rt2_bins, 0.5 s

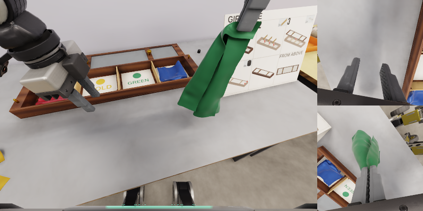R 332 -133 340, 0 0 -100, -98 21 0, 2. L 317 168 172, 5 -17 -98, 100 1 5, 36. Base. Head 0 52. Camera 115 0 409, 61 0 -79, 0 -100 0

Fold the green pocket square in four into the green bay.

0 125 160 154 129 129 168 252 128 128 128 128 128 128 173 128 128 128 128 128
